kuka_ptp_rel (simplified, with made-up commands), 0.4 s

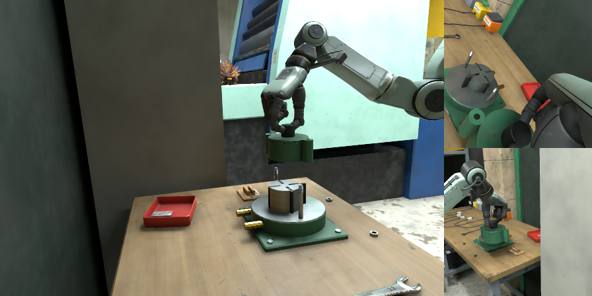R joints 18 21 106 27 -99 -37, 629 -74 981, -1 0 -100, 87 49 -1, 15, tips 22 32 129, 23 79 131, 8 54 75, -13 51 67. Torso joints 693. Camera 896 643 1110, -14 -97 -21, -99 15 -5

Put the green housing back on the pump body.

PTP_REL {A1 -12.01, A2 0.69, A3 2.99, A4 -13.64, A5 3.04, A6 20.07}
GRIP(0.0)
